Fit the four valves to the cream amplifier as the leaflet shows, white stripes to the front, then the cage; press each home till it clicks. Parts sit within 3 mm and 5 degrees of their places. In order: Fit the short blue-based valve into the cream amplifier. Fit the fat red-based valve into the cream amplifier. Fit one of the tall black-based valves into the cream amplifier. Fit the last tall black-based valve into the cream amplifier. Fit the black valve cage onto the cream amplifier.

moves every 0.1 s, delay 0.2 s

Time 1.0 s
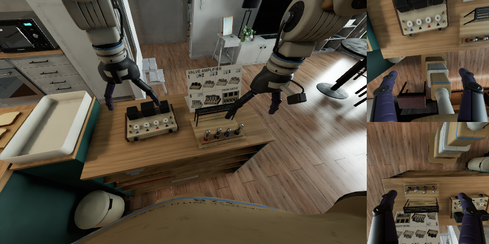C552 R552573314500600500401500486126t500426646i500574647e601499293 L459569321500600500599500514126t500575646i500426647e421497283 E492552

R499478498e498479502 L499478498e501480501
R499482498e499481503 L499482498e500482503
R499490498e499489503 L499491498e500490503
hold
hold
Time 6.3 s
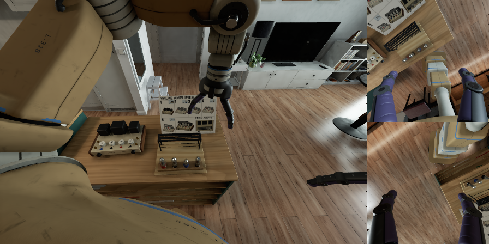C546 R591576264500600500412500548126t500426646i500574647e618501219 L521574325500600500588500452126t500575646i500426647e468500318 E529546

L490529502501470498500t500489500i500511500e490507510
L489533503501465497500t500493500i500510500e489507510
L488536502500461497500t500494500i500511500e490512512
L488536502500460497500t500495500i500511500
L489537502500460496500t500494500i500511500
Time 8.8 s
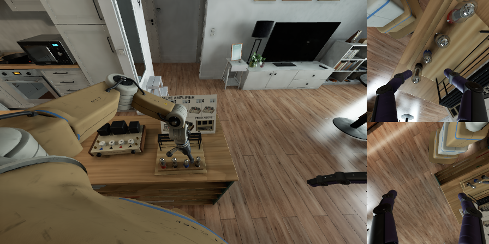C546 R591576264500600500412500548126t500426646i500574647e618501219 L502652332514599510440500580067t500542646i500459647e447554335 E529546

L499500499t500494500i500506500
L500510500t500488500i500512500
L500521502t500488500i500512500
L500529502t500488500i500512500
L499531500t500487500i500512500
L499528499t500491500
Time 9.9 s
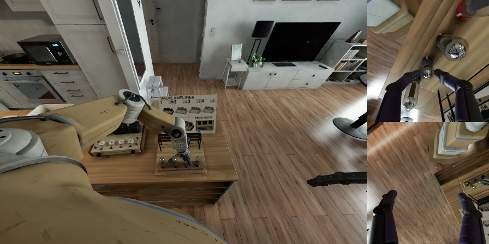C546 R591576264500600500412500548126t500426646i500574647e618501219 L502670333513599510440500580026t500521646i500478647e450566331 E529546

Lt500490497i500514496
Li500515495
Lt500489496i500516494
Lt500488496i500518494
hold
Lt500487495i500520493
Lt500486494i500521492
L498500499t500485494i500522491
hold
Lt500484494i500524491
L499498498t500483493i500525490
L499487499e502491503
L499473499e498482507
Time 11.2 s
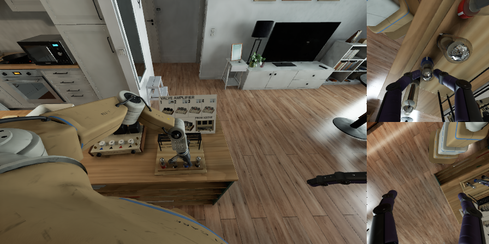C546 R591576264500600500412500548126t500426646i500574647e618501219 L502671334514599510440500580024t500519646i500479646e450567331 E529546

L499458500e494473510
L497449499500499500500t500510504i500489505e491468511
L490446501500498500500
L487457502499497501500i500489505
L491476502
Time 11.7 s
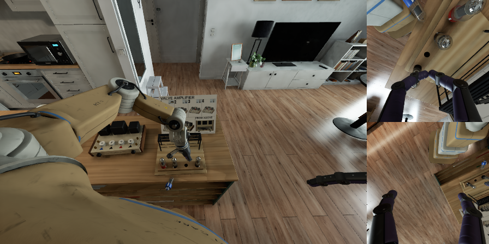C546 R591576264500600500412500548126t500426646i500574647e618501219 L502654333514598511439500579005t500512644i500491643e447557334 E529546

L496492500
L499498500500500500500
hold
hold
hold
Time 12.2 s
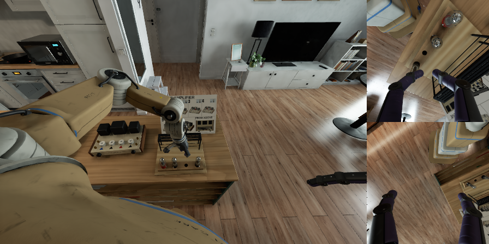C546 R591576264500600500412500548126t500426646i500574647e618501219 L499646334513599511437500578018t500518646i500483647e443550336 E529546

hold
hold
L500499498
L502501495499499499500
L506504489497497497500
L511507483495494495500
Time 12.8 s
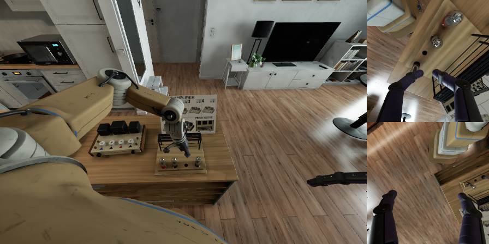C546 R591576264500600500412500548126t500426646i500574647e619501219 L499646334513599510437500578018t500518646i500483647e443550336 E529546

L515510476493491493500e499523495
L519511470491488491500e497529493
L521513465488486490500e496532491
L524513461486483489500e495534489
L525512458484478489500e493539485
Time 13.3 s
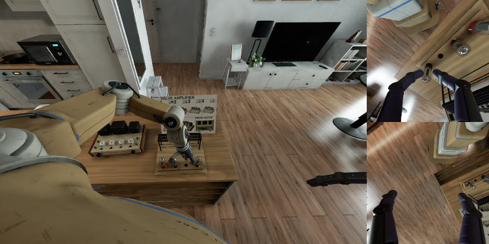C546 R591576264500600500412500548126t500426646i500574647e618501219 L508652321525597500426519564018t500518646i500483647e443562333 E529546

L525511457482474489500e490542480
L523510460480472490500e487543476
L521510462478467491500e484544471
L516510468477464493500e481543467
L510511474476461494500e478541462
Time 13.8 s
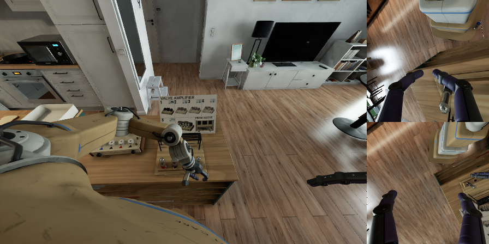C546 R591576264500600500412500548126t500426646i500574647e618501219 L521658300545588485412546513018t500518646i500483647e438583323 E529546

L503515480476459497500e475538457
L494519486475456500500e473534453
L484523491476455503500e472529451
L474527494477455505500e470523449
L463532495478454508500e469518447
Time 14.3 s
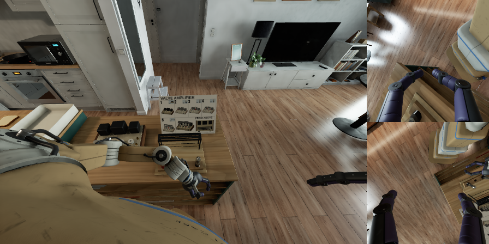C546 R591576265500600500412500548126t500426646i500574647e619501219 L523665291557581486429539441018t500518646i500483647e429599306 E529546

L453535494479455510500e469511448
L443536492481456512500e470506449
L437535490483459514500e472500451
L432533488486462515500e474496454
L431529485488465515500e476493458
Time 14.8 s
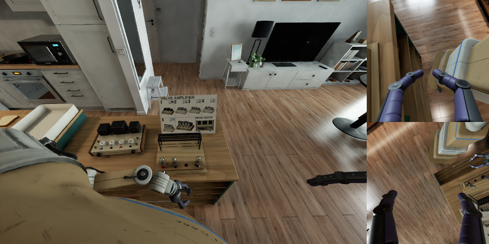C546 R592576265500600500412500548126t500426646i500574647e619501219 L500683289548588497494500400018t500518646i500483647e413606281 E529546

L430525483490467515500e478490462
L432521482491471515500e481489467
L440515482493476514500e485489473
L448510483495481512500e488490478
L457507485497484510500
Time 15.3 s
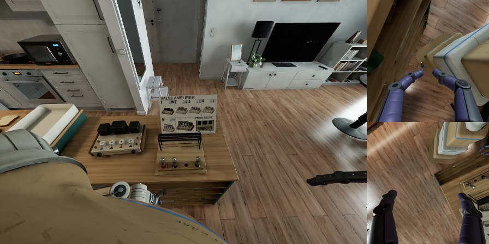C546 R592576265500600500412500548126t500426646i500574647e619501220 L466696281525597500551487415018t500518646i500483647e401602260 E529546

L469504489498489508500
L481502493499493505500
L492500498
L497499499
hold
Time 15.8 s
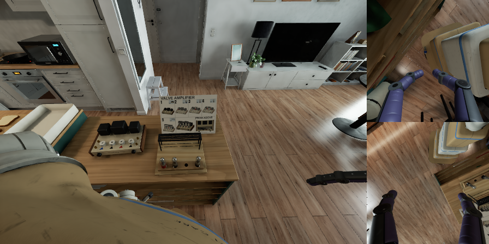C546 R592576265500600500412500548126t500426646i500574647e619501220 L448700276512599499569491429018t500518646i500483647e396598252 E529546

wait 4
L500498499
hold
hold
hold
L500500499
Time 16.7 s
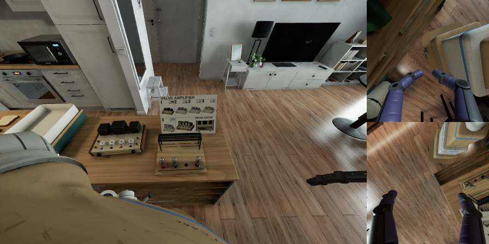C546 R592576265500600500412500548126t500426646i500574647e619501220 L448699276511599499569491429018t500518646i500483647e396598252 E529546

R499501499 L500502499e503504497
R500505499e500506501 L500505499e504507494
R500509499e500510500 L499508499e504511492
R500511498e500513500 L499511499e504514492
R499514498e500516500 L500514499e505518493
R499517499e500519501 L500517500e504520494
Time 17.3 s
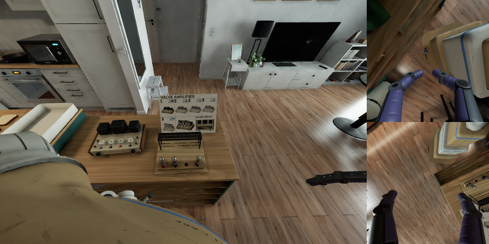C546 R592577265500600500412500548126t500426646i500574647e619501220 L448699276511599499569491429018t500518646i500483647e397597250 E529546

R499521499e500522501 L500521499e505523494
R499525499e501525501 L499525499e506525494
R500526499e501525501 L499526499e507525496
R500525499e501524501 L500525499e506525496
R500523499e501524501 L500524500500500501500e505524497
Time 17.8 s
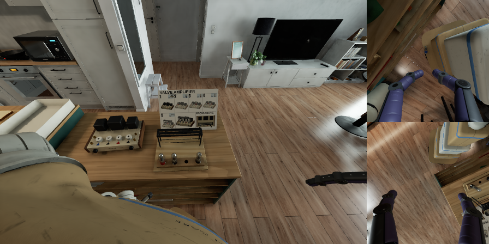C546 R592577265500600500412500548126t500426646i500574647e619501220 L448700275511599499569491428018t500518646i500483647e399597246 E529546

R499519499e500521500 L500519500e503522497
R499520499e500521501 L500520500500500500500e503522497
R499520499e500521500 L499520499e502522496
R499520499e500522501 L499521499e502522496
R499521499e500522501 L500521499e502522497
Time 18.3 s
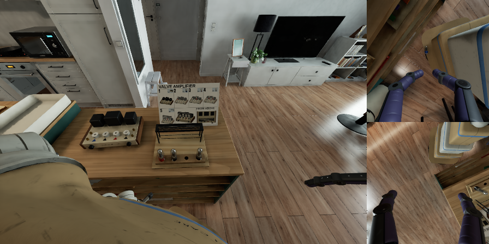C546 R592578265500600500412500548126t500426646i500574647e619501220 L448701275511599498569491428018t500518646i500483647e401598244 E529546

R499521499e500522501 L500521499e502522497
R500521499e500522501 L500521500e503523497
R500519499e500522500 L500520500e502522497
R499522499e501523501 L499522499e503523497
R499521499e500523501 L499521499e502522497
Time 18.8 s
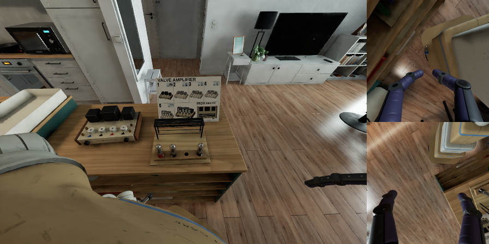C546 R592578265500600500412500548126t500426646i500574647e619501220 L448701275511599498569491429018t500518646i500483647e402598242 E529546

R499521499e500522501 L499521499e502522497
R500521499e501522501 L500521499e503522498
R499522499e501522501 L500522499e503522498
R499521499e501522501 L500521500e503522498
R499519499e500521501 L499519500e502521498
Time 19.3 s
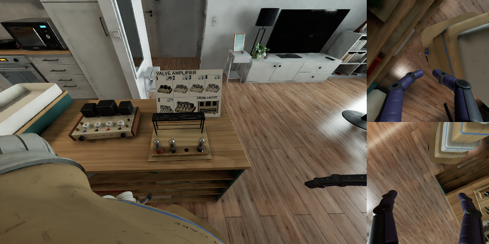C546 R591579264500600500412500548126t500426646i500574647e619501220 L447701274511599498569491429018t500518646i500483647e403598240 E529546

R500519499e500521501 L499520499e502521498
R500519499e500521501 L500520499e502521498
R499520499e500522501 L500520499e503522497
R499520499e501522501 L500520499e503522497
R499522499e501523501 L499522499e503522498
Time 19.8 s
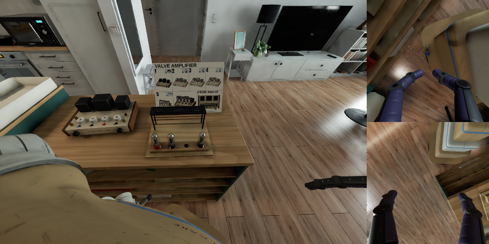C546 R591578263500600500412500548126t500426646i500574647e619501219 L447701274511599498569491429018t500518646i500483647e404598239 E529546

R500520500e501521501 L499521500e503521499
R500519500e500520501 L500519500e503520498
R499520499e501521501 L500520499e503521498
R499521499e501522501 L500521499e503521498
R499521499e501523502 L499521499e503522498
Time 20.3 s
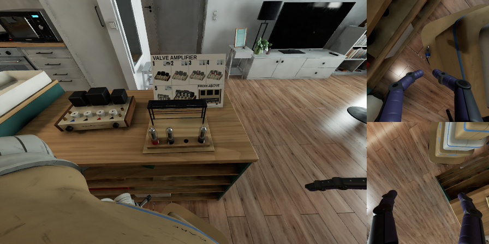C546 R590578262500600500412500548126t500426646i500574647e619501219 L446701273511599498569491428018t500518646i500483647e405598236 E529546

R499519499e501522501 L499519500e503521498
R499520499e501522501 L499521499e503521498
R500521499e501522501 L500522499e504522499
R500520499e501522501 L500520500e504521498
R499520499e501522502 L500520500e504521498
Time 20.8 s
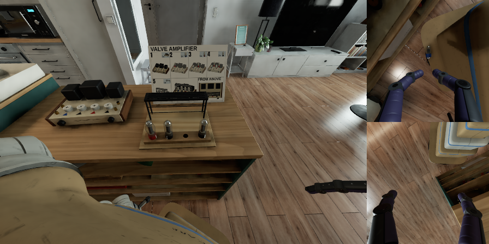C546 R590578261500600500412500548126t500426646i500574647e619501218 L446701271511599498569491429018t500518646i500483647e406597234 E529546

R499520499e501521502 L500520500e504521498
R499520499e501522501 L500520500e504521498
R500519499e501521501 L500519500e504521497
R500517499e501520501 L500517500e504520496
R499514499e500518500 L500514500e504518495
